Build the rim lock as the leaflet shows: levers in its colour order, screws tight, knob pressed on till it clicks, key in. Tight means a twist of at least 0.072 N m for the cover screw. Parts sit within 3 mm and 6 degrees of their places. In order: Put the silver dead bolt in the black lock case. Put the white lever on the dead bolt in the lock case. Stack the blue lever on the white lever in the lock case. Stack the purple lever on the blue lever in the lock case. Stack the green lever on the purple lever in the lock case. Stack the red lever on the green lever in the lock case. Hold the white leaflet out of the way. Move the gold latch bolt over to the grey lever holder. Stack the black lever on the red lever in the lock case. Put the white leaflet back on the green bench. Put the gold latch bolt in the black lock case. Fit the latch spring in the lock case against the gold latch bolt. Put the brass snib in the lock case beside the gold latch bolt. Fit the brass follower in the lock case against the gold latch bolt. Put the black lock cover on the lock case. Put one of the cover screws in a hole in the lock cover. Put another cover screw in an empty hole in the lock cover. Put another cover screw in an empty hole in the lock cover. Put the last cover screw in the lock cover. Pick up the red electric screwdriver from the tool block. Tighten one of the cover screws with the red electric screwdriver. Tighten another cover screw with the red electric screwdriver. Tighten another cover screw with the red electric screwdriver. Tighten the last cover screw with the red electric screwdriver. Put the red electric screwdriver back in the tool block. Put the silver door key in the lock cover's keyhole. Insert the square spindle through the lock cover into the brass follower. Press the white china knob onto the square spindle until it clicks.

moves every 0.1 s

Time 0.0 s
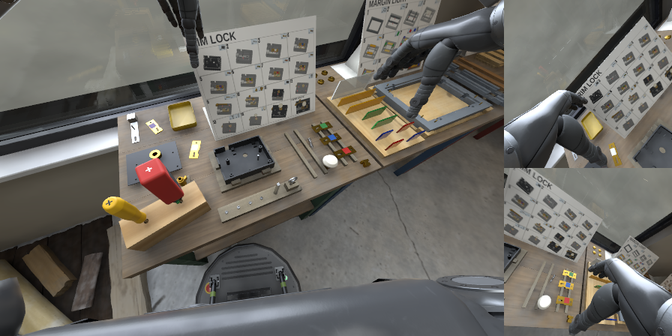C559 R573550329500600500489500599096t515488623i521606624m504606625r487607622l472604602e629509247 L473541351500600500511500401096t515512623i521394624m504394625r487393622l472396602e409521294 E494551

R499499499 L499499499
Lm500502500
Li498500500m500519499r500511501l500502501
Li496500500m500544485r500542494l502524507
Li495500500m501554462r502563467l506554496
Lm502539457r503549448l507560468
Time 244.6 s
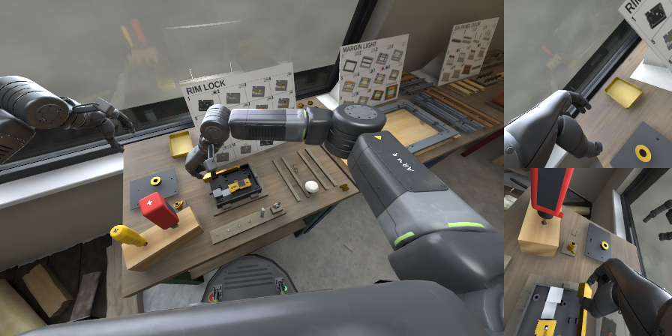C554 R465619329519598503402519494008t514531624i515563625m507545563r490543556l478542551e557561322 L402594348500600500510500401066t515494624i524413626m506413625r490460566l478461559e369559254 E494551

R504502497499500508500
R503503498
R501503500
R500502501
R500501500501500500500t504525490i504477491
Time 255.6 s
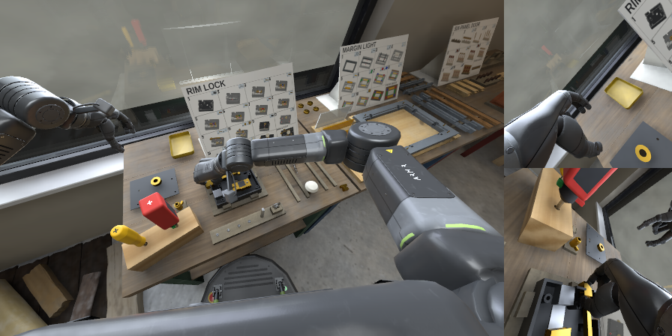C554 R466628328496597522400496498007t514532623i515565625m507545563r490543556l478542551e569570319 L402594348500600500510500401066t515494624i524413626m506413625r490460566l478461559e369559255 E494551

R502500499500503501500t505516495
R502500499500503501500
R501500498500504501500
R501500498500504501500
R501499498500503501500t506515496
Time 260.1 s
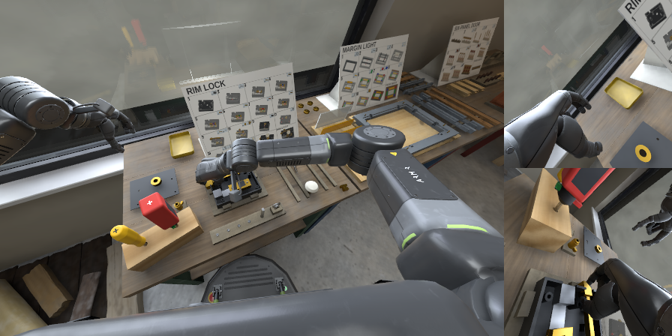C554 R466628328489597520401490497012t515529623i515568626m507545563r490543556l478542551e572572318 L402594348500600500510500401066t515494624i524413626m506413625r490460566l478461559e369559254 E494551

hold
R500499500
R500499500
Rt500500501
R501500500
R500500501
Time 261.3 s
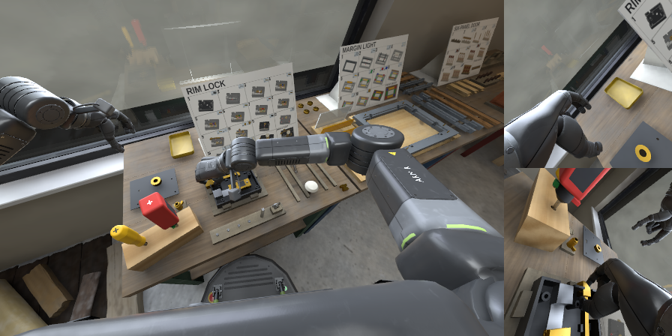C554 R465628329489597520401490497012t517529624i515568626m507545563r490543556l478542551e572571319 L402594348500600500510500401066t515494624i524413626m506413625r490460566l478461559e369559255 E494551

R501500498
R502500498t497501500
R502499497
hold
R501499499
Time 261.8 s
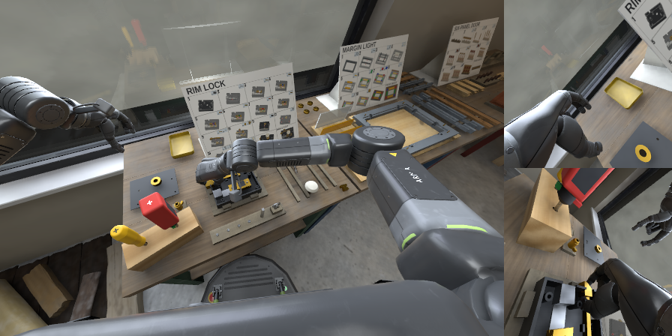C554 R466629328489597520401489497012t514530624i515568626m507545563r490543556l478542551e572572318 L402594348500600500510500401066t515494624i524413626m506413625r490460566l478461559e369559255 E494551

hold
Rt501500500
hold
Rt501499500
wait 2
R501495499
R501490499t501499500
R501483499
R502477499500501500500
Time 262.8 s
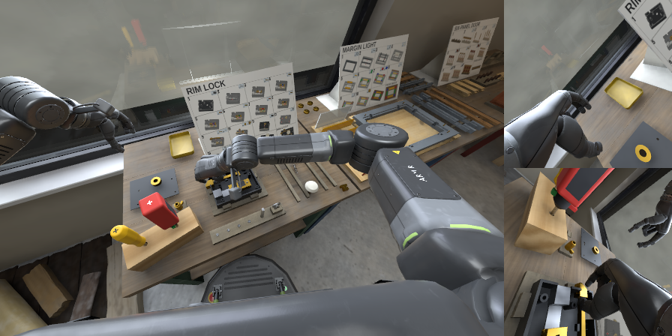C554 R466624328488597520401489497013t515529623i515568626m507545563r490543556l478542551e573570319 L402594348500600500510500401066t515494624i524413626m506413625r490460566l478461559e369559255 E494551

R508475501499504500500t500499501m500499503r500499502l500499502
R516477504499508499500t499498501m500499506r500499504l501498503
R528484507498514499500t499498501i500501500r500497505l501498506
R539492510497520499500t500498500r500499506l500499504
R549499513496525499500m500500502e536502487
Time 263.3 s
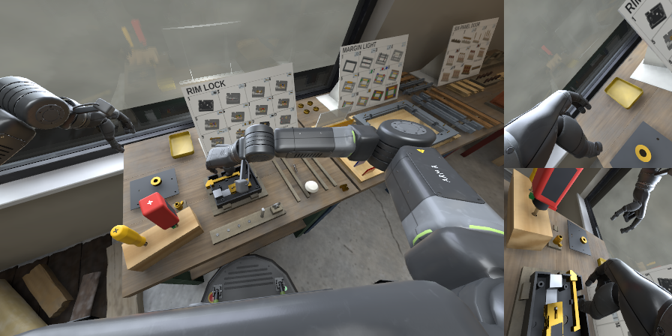C554 R479616332494598519403490521015t515526624i515569626m507544568r491540563l478540557e582567317 L402594348500600500510500401066t515494624i524413626m506413625r490460566l478461559e369559255 E494551

R554503515496527499500m500500502r499501503l500500502e538502484
R556504516495529499500m500500502r500500502e538503482
R556504515495529500500m500500502r500500502e536503480
R556504515495529500500m499500502l500500501
R557504516496529500500m499500502
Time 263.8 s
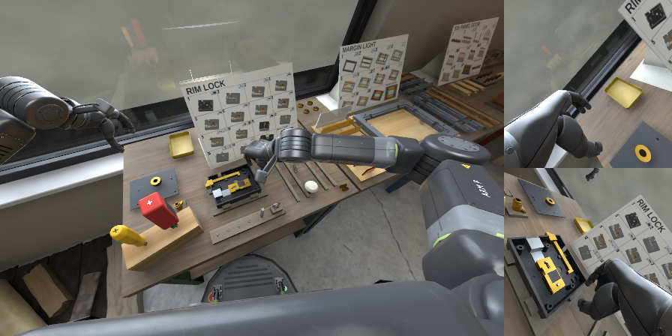C554 R508618340502599510427495568016t515526624i515569626m506543571r490541566l478540559e601568307 L402594348500600500510500401066t515494624i524413626m506413625r490460566l478461559e369559254 E494551

R557505516496529501500m500500502
R557505515496529502500m500500502
R557505515496528502500m500500502r500499500l501499501e526495477
R556505515496528502500e523493479
R548507513497524502500
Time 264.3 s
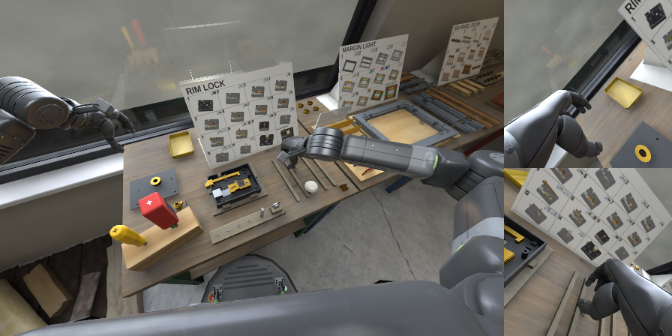C554 R536621348501600502469499595015t515526624i515569626m506543574r490540566l479539560e616567295 L402594348500600500510500401066t515494624i524413626m506413625r490460566l478461559e368559255 E494551

R537510509498519502500
R525512506499513501500
R514513503499507500500
R506510501
R502507500
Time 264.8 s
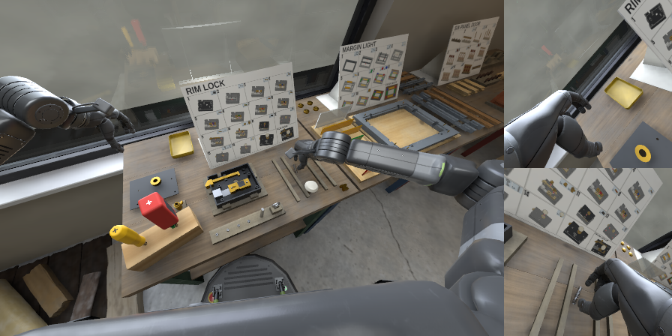C554 R546628351500600500485500599015t515526624i515569626m506543574r490540566l479539560e620568290 L402594348500600500510500401066t515494624i524413626m506413625r490460566l478461559e368559255 E494551

R500503500
hold
R500499499
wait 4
Rt500494500i500505500
R500500499t500490500i500509500
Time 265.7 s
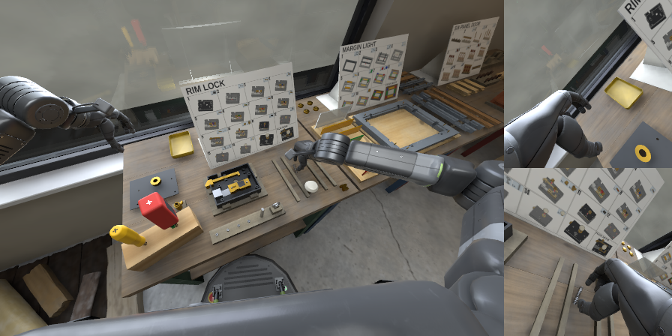C554 R545628351500600500485500599020t515522624i515572626m506543574r490540566l479539560e619569290 L402594348500600500510500401066t515494624i524413626m506413625r490460566l478461559e368559255 E494551

R500501498500499500500t500491500
R499502497500498500500
R500502497501498500500
R500503498
R501505499500499500500
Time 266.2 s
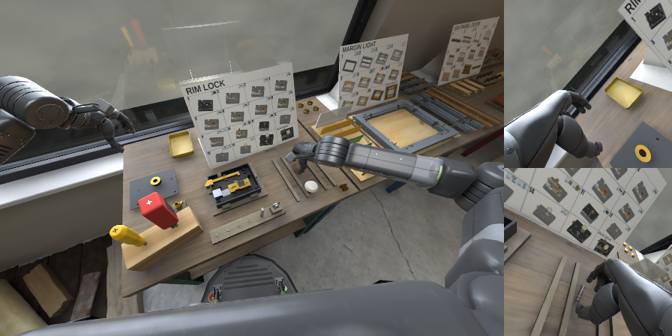C554 R545630350500600501482499598030t515516624i515578626m506543574r490540566l479539560e620569290 L402594348500600500510500401066t515494624i524413626m506413625r490460566l478461559e368559255 E494551

R500505499
R500505499
R500505499
R501505499
R501504499
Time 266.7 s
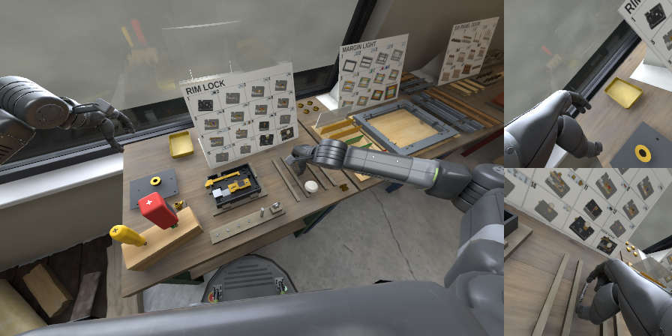C554 R545633350500600500482500598030t515516624i515578626m506543574r490540566l479539560e619570290 L402594348500600500510500401066t515494624i524413626m506413625r490460566l478461559e368559255 E494551

R500504499
R500505499
R501499499
hold
R500499500
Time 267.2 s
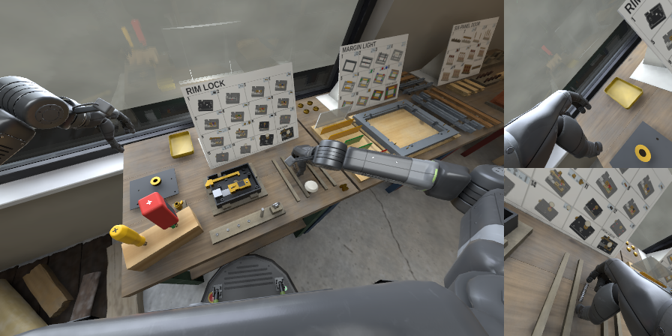C554 R545633350500600500482500598030t515516624i515578626m506543574r490540566l479539560e619571289 L402594348500600500510500401066t515494624i524413626m506413625r490460566l478461559e368559255 E494551

hold
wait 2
Rt500503500i500497500
Rt500506500i500494500
hold
Rt500504500i500494500
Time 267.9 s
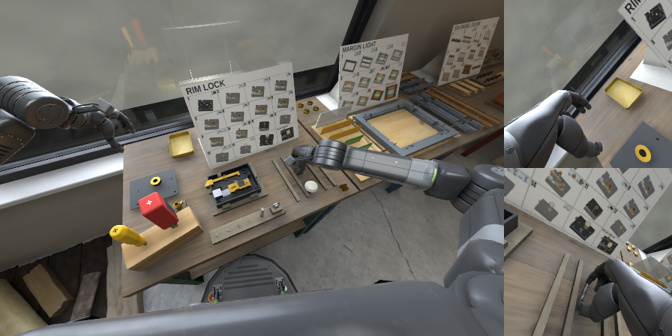C554 R545633350500600500482500598023t515521624i515573626m506543574r490540566l479539560e619571290 L402594348500600500510500401066t515494624i524413626m506413625r490460566l478461559e368559255 E494551

Rt500504500i500494500
Ri500493500
Ri501494499
Rt501509498i502489497m500500497r500500498l500500498
Rt501515497i502485496r500500497l501500497
R501497499i501487497m500500497r500500497
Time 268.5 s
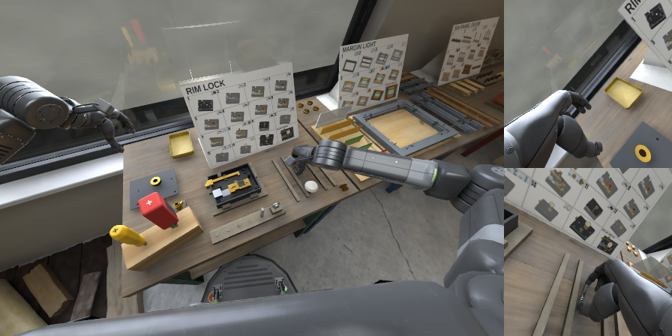C554 R545633350500600500482500598020t515521624i515570625m506543572r490540564l479539558e619571290 L402594348500600500510500401066t515494624i524413626m506413625r490460566l478461559e368559255 E494551

R501494499t501516497i501486497m500500497r500500497l501501497
R500490500m500500497r500500497
R500486500m500500497r500500497l500500498
R500483499i502485496m500500497r500500497l500500498
R501484499
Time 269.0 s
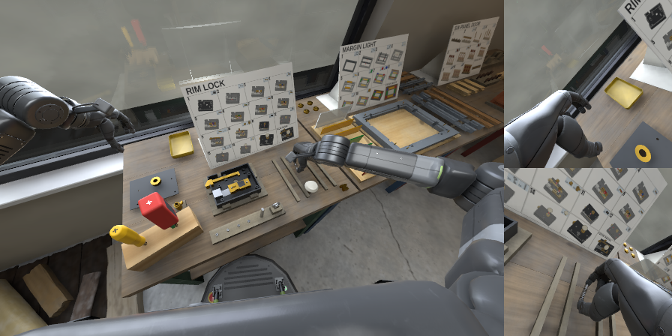C554 R545628350500600500482500598019t515522624i515570626m506543567r491540560l479539554e620569290 L402594348500600500510500401066t515494624i524413626m506413625r490460566l478461559e368559255 E494551

R501487499m500500497r500501498l500501498
R500491499
hold
R500498500t501515497m500501499r499501499l500501499
hold
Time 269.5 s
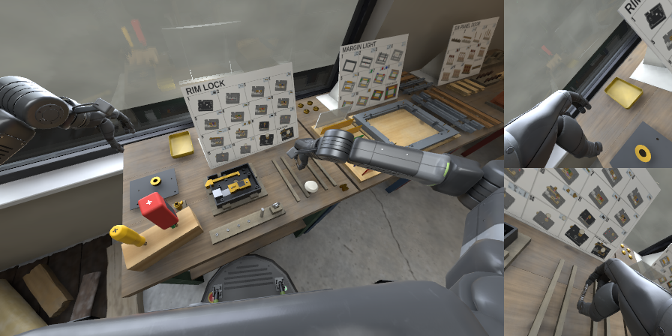C554 R545625350500600500482500598020t515522625i515570625m506544564r490541557l479541552e620568290 L402594348500600500510500401066t515494624i524413626m506413625r490460566l478461559e368559255 E494551

hold
Rm500501499r500501499l500501499
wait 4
R500499499
hold
hold
hold
R497498499499497500500
R492497499498492500500
R486496498497485500500
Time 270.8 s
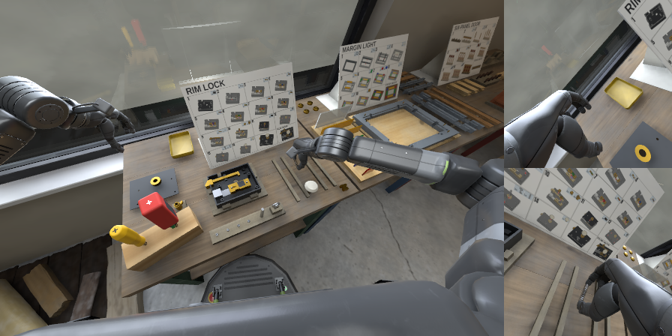C554 R543624350500600499477501597020t515522625i515570625m506545563r490542556l478542551e620567290 L402594348500600500510500401066t515494624i524413626m506413625r490460566l478461559e368559255 E494551

R480495497496479499500
R474493497494474498500
R469492496493470497500e483492522
R467492496494467496500e479491525
R467492496494467496500
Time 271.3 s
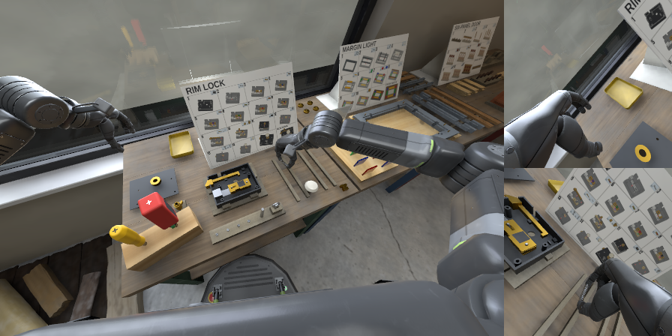C554 R530621348508599490435512575020t515522625i515570625m506545563r490542556l478542551e613564299 L402594348500600500510500401066t515494624i524413626m506413625r490460566l478461559e368559255 E494551

R467492495495467495500
R468491495496467494500
R467491494496466494500
R467492494497467493500
R468492494498468493500
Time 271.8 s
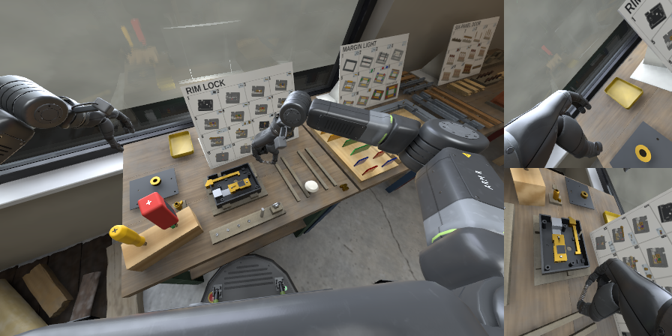C554 R513617346525597492407526525020t515522625i515570625m506545563r490542556l478542551e595562312 L402594348500600500510500401066t515494624i524413626m506413625r490460566l478461559e369559254 E494551

R468492493499467493500
R468492493500467493500e454491518
R470493493501469493500
R474495494501473494500
R479499494501477495500
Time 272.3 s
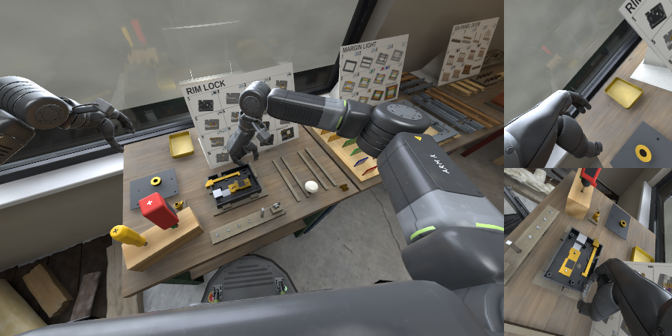C554 R498615343537592509412538473020t515522625i515570625m506545563r490542556l478542551e573559321 L402594348500600500510500401066t515494624i524413626m506413625r490460566l478461559e369559254 E494551

R486503496501484497500
R492507497501491498500
R498509499501497499500
R500509499
R501507500
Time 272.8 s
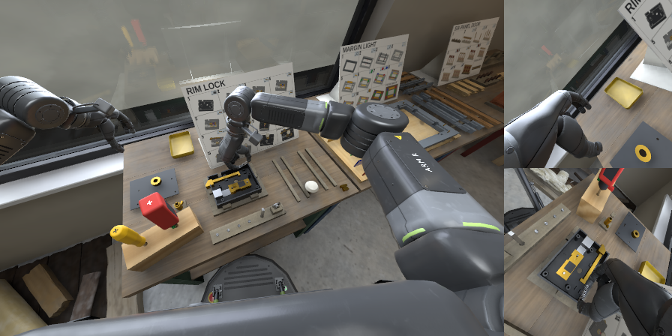C554 R493618343538591517419542459020t515522625i515570625m506545563r490542556l478542551e566560322 L402594348500600500510500401066t515494624i524413626m506413625r490460566l478461559e369559254 E494551

R501504499
R501501499
hold
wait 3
R501499499500499500500
hold
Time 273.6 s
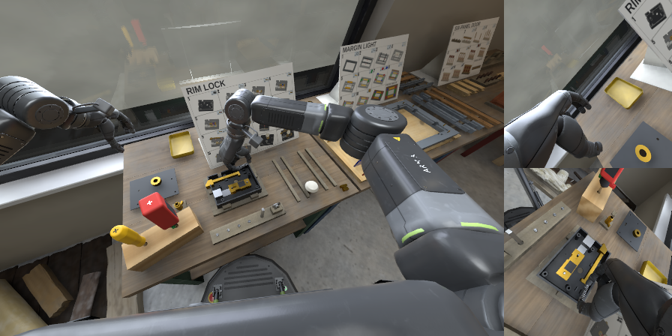C554 R493619343538591517419542459020t515522625i515570625m506545563r490542556l478542551e566561322 L402594348500600500510500401066t515494624i524413626m506413625r490460566l478461559e369559254 E494551

hold
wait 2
R501500499
R501502499
R501503499
R501504499
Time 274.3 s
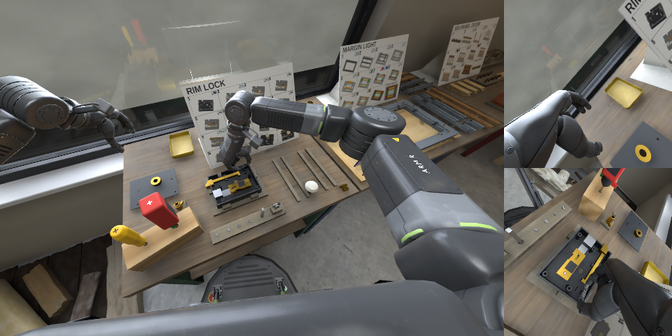C554 R493621343538591517419542459020t515522625i515570625m506545563r490542556l478542551e566562322 L402594348500600500510500401066t515494624i524413626m506413625r490460566l478461559e369559254 E494551

R501504499
R501504499
R501503499
R501503499
R501504500
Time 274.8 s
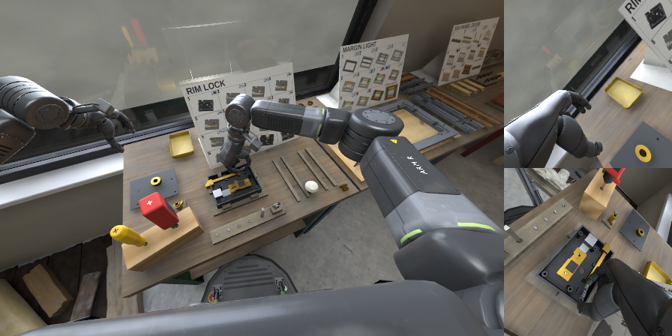C554 R493623343538591517419542459020t515522625i515570625m506545563r490542556l478542551e566563321 L402594348500600500510500401066t515494624i524413626m506413625r490460566l478461559e369559254 E494551

R501503500
R501502499
R501499499
Rt501516496i502487497r500501499
hold
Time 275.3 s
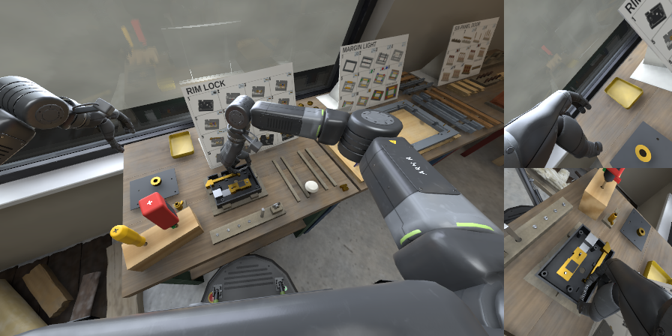C554 R493624343538591517419542459020t515522625i515569625m506545563r490542556l478542551e565564321 L402594348500600500510500401066t515494624i524413626m506413625r490460566l478461559e369559254 E494551

hold
hold
hold
Rt501512497i502489498
Rt500505499i500496499
Rt500499500i500501500
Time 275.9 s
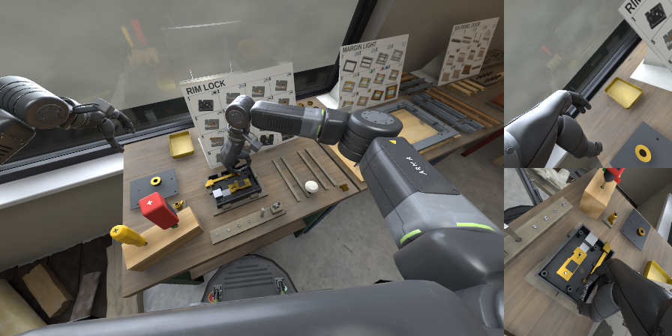C554 R493624343538591517419542459022t515521624i515570625m506545563r490543556l478542551e565563321 L402594348500600500510500401066t515494624i524413626m506413625r490460566l478461559e369559254 E494551

Rt500499500
Rt500499500i500502500
Rt500499500i500503500
Rt500499500
Ri500503500
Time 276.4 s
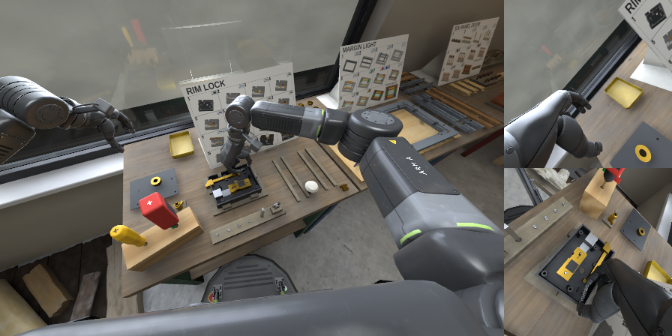C554 R493624343538591517419542459025t514519624i515571625m506545563r490543556l478542551e565563321 L402594348500600500510500401066t515494624i524413626m506413625r490460566l478461559e369559254 E494551

Ri500504500
hold
L501498499
Ri499504501 L501494499
L501489499
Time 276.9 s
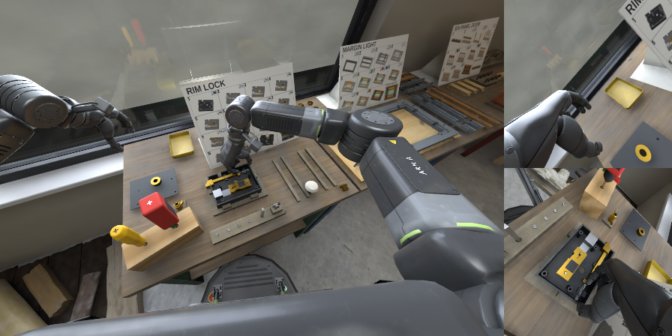C554 R493624343538591517419542459025t514518624i515572625m506545563r490543556l478542551e565563321 L402593348500600500510500401066t515494624i524413626m506413625r490460566l478461559e369559254 E494551

L501480499
Ri499505501 L501473500
R500497499 L501469500
R498494499 L502469499
R496488497i500504500 L501475499
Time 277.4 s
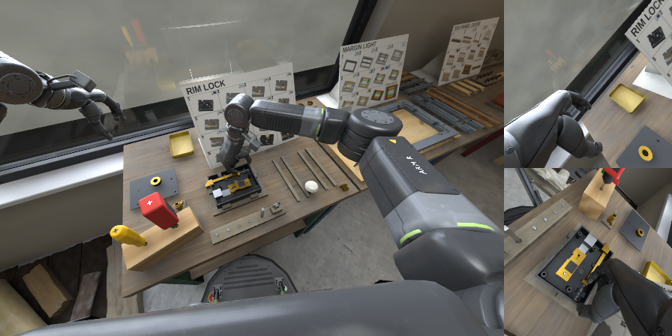C554 R493622342538591517419542459027t514518624i514577626m506545563r490543556l478542551e565563321 L402579348500600500510500401066t515494624i524413626m506413625r490460566l478461559e369556257 E494551

R494482496i501500499m500499503r500499502l500499502 L501483499
R492477495499500503500t501501500i501498499m500499506r500499503l500499503 L501490499
R492476496498500506500i500498500m500500506r500498507l501498506
R496480497495500511500i500498500m500500506r500500505l500499504
R499485498492500516500m500500505r500500503l500500503
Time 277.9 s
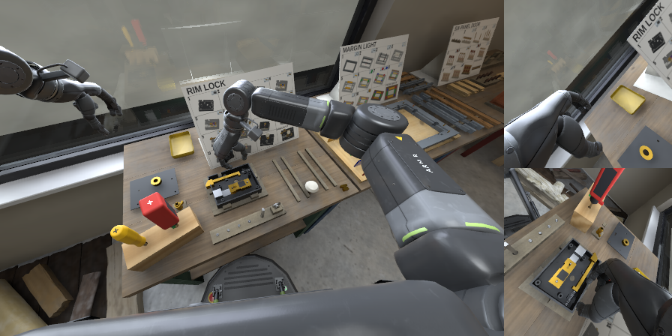C554 R489612341528595512415530457025t515519624i515574625m506544571r490541562l478540556e566561322 L402576348500600500510500401066t515494624i524413626m506413625r490460566l478461559e370555258 E494551

R502492500491501520500m500499504r500500502l500500502
R503496501491501520500m500500502r500500502
R504499500493500516500m500500501r500500502
R503499500496500511500m500500501r500500502l500500501e511509495
R501499500498500506500
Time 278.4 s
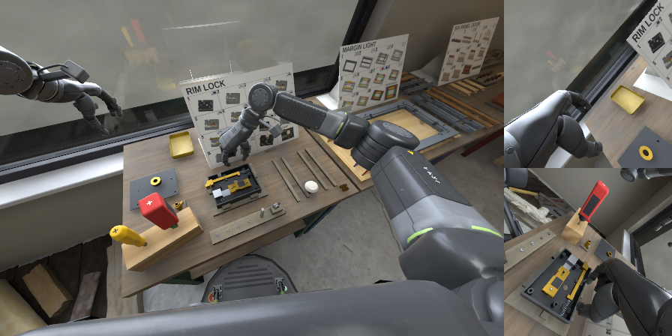C554 R488611341501600500410501455025t515519624i515574625m506543574r490541565l478540559e575569318 L402577348500600500510500401066t515494624i524413626m506413625r490460566l478461559e370556258 E494551

Rr500499501
R501500499l501499501
hold
L502498499
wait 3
B500498502
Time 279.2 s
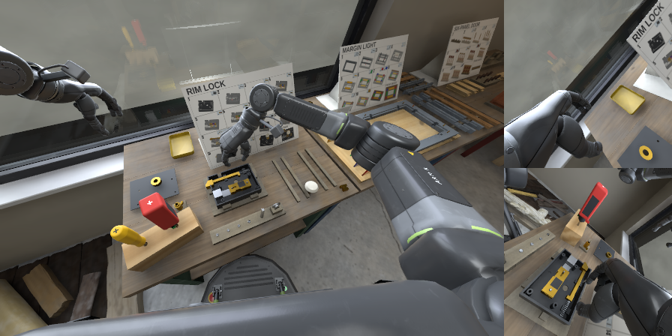C554 R488611341500600500410500455024t515519624i515574625m506543574r490540566l479539560e576569318 L402577348500600500510500401066t515494624i524413626m506413625r490460566l478461559e370555258 E494551

B498490510
B496479523
B495467536
B493456548
B492447557
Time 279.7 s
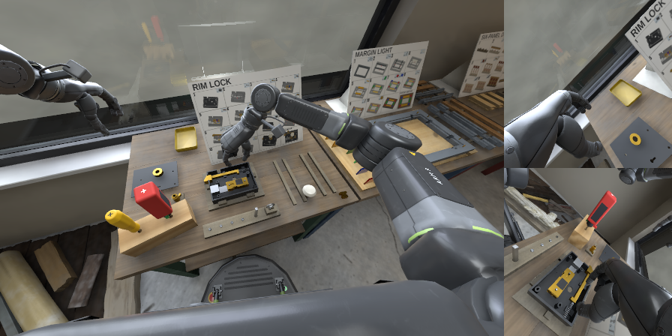C554 R489611341500600500410500455024t515519624i515574625m506543574r490540566l479539560e577569316 L403577348500600500510500401066t515494624i524413626m506413625r490460566l478461559e369555262 E494551

B492441564
B492437568
B492434572
B492434573
B492435571
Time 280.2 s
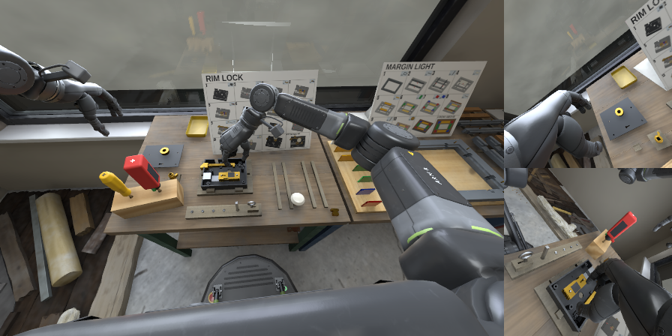C554 R488611341500600500411500455024t515519624i515574625m506543574r490540566l479539560e575569317 L402577348500600500510500401066t515494624i524413626m506413625r490460566l478461559e367556263 E494551

B492441564
B492446558
B493456548
B495465538
B497476527
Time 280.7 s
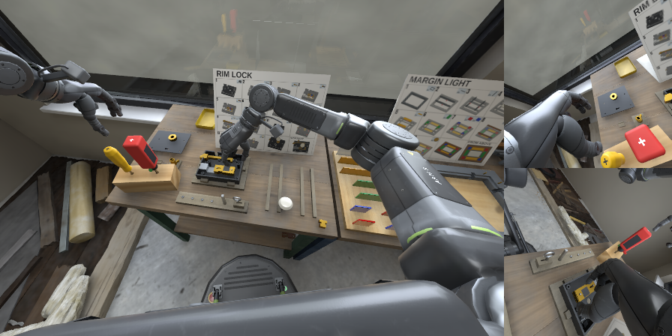C554 R488611341500600500411500455024t515519624i515574625m506543574r490540566l479539560e574569318 L402576348500600500510500401066t515494624i524413626m506413625r490460566l478461559e368556260 E494551

B498488513
hold
hold
hold
hold
